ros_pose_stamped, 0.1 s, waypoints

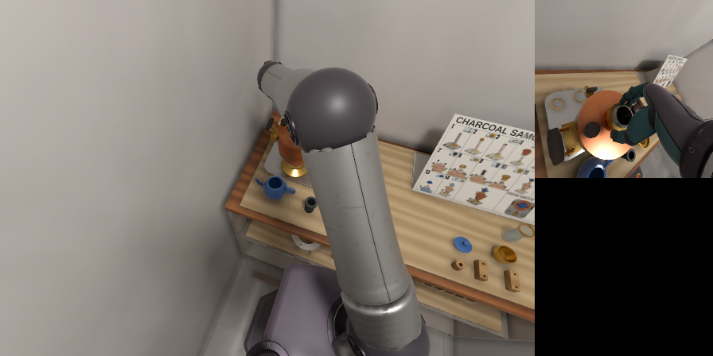R 570 269 266, 0 0 -100, 67 -74 0, 55, tips 16 10 124, 24 80 126, 6 80 125, -10 43 56, -22 42 51. Base. Camera 6 180 857, 48 18 -86, 35 -94 0
pose: {position: {x: 0.5699, y: 0.2689, z: 0.2659}, orientation: {x: -0.934, y: -0.358, z: 0.001, w: 0.000}}
gripper: {position: 0.0551}
thumb: {thumb_x: 0.0157, thumb_y: 0.0096, thumb_z: 0.1244}
index: {index_x: 0.0240, index_y: 0.0795, index_z: 0.1256}
middle: {middle_x: 0.0062, middle_y: 0.0798, middle_z: 0.1253}
ring: {ring_x: -0.0100, ring_y: 0.0432, ring_z: 0.0561}
little: {little_x: -0.0219, little_y: 0.0417, little_z: 0.0509}
base: {forward: 0.0000, left: 0.0000, turn_left: 0.000}

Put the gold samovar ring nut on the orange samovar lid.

pose: {position: {x: 0.5693, y: 0.2682, z: 0.2664}, orientation: {x: -0.856, y: -0.516, z: 0.002, w: -0.001}}
gripper: {position: 0.0598}
thumb: {thumb_x: 0.0153, thumb_y: 0.0062, thumb_z: 0.1243}
index: {index_x: 0.0240, index_y: 0.0842, index_z: 0.1256}
middle: {middle_x: 0.0062, middle_y: 0.0838, middle_z: 0.1252}
ring: {ring_x: -0.0102, ring_y: 0.0427, ring_z: 0.0559}
little: {little_x: -0.0216, little_y: 0.0417, little_z: 0.0508}
base: {forward: 0.0001, left: -0.0005, turn_left: 0.000}
